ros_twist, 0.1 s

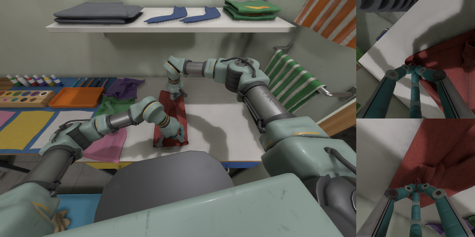R 661 -115 805, 26 -5 -96, 7 100 -4, 2, tips 0 -8 147, 8 5 148, -8 6 148. L 376 -90 789, -9 -46 -88, 17 87 -47, 1, tips 0 7 147, 8 -4 147, -8 -5 148. Base. Head -12 52. Camera 100 -16 1312, 60 -13 -79, -21 -98 0

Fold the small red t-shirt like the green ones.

right_twist: {linear: {x: -0.002, y: 0.023, z: -0.013}, angular: {x: 0.00, y: 0.00, z: -0.07}}
right_gripper: {position: 0.028}
right_thumb: {thumb_x: 0.000, thumb_y: 0.000, thumb_z: 0.000}
right_index: {index_x: 0.000, index_y: 0.000, index_z: 0.000}
right_middle: {middle_x: 0.000, middle_y: 0.000, middle_z: 0.000}
left_twist: {linear: {x: 0.009, y: 0.006, z: -0.010}, angular: {x: -0.14, y: 0.02, z: 0.00}}
left_gripper: {position: 0.026}
left_thumb: {thumb_x: 0.000, thumb_y: 0.000, thumb_z: 0.000}
left_index: {index_x: 0.000, index_y: 0.000, index_z: 0.000}
left_middle: {middle_x: 0.000, middle_y: 0.000, middle_z: 0.000}
cmd_vel: {linear: {x: 0.000, y: 0.000}, angular: {z: 0.00}}
head: {pan: 0.00, tilt: 0.00}
